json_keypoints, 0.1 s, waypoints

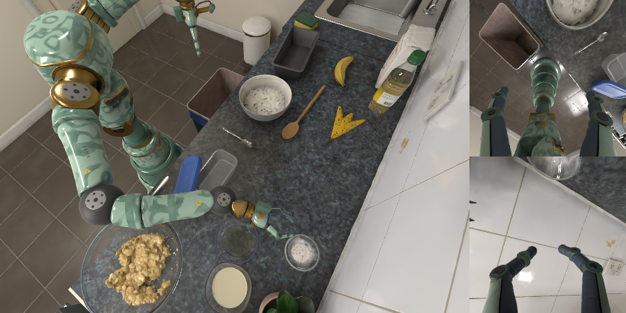R 487 -547 166, 83 -48 -29, 37 85 -37, 24, tips 0 -18 96, 0 17 97. L 358 -13 288, 0 0 -100, 0 -100 0, 83, tips 0 50 96, 0 -49 97. Camera 380 -607 716, 2 44 -90, 98 -20 -7
{"right": {"points": [387.8, -489.0, 200.1, 479.2, -565.4, 173.9, 495.2, -528.3, 157.7], "thumb": [0.0, -17.6, 96.1], "index": [0.0, 16.8, 96.6]}, "left": {"points": [358.4, -12.7, 408.5, 358.2, -64.1, 288.4, 358.1, 39.1, 288.6], "thumb": [0.0, 49.7, 96.4], "index": [0.0, -49.3, 96.7]}}

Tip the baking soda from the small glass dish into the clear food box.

{"right": {"points": [409.4, -462.4, 169.9, 484.4, -550.8, 132.2, 497.7, -517.9, 106.8], "thumb": [0.0, -17.1, 95.6], "index": [0.0, 17.0, 96.6]}, "left": {"points": [358.0, -12.6, 408.6, 358.0, -64.2, 288.6, 357.9, 39.0, 288.7]}}
